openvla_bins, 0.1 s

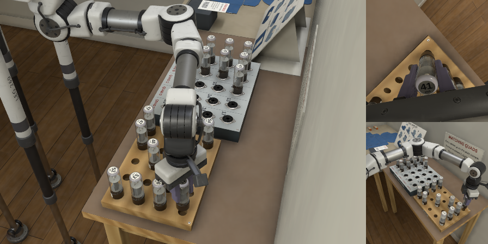R -1 162 933, 3 73 68, -75 47 -47, 29. Base. Camera 861, -1 -72 -69

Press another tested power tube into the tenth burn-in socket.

127 114 114 128 126 126 50 128 128 128
